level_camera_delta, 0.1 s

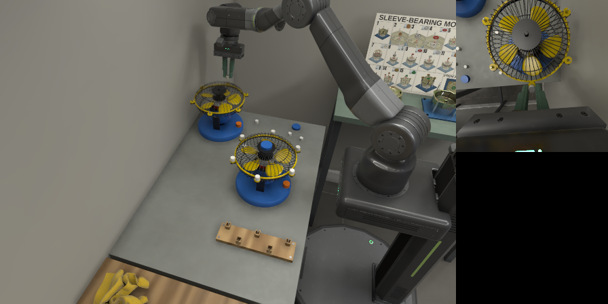R -12 672 1150, -6 98 -19, -95 0 32, 14. Base. Camera 862, -1 69 72, 100 2 0

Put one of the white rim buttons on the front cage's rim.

R501499499500500500486 B500500500
